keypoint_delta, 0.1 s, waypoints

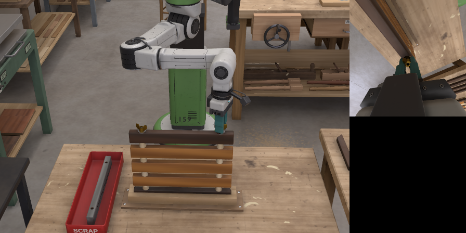R 135 896 1368, 0 100 0, 43 0 90, 16. Base. Camera 1967, -1 53 85, 100 2 0

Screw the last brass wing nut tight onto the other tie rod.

R500500500502499517497499482 B500499500
